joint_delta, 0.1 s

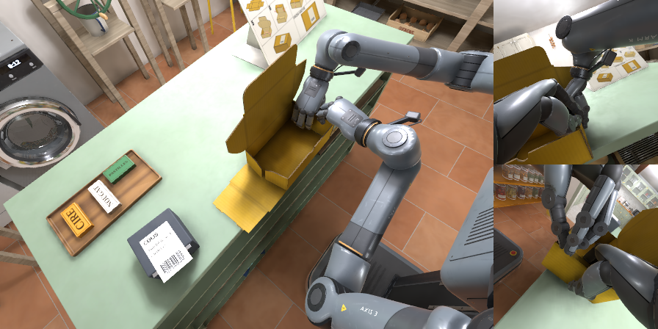R joints 32 44 -29 105 85 -83 -49, 520 -124 25, -1 -1 -100, -7 100 -1, 4, tips 17 37 123, 24 58 125, 6 57 124, -13 56 121. L joints 25 15 -69 116 -32 -77 84, 460 -129 96, 45 -34 -83, -88 -1 -47, 0, tips 16 -42 121, 24 -53 126, 6 -52 124, -13 -52 121. Torso joints 647. Base. Camera 311 339 646, 37 -32 -87, -75 -65 -8

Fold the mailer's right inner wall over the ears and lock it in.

R502497498493500501497496t503524489i499484494m500492497r500497499 L494503495484496514511501t500501500i500502499m500502500r500500500 B500500500
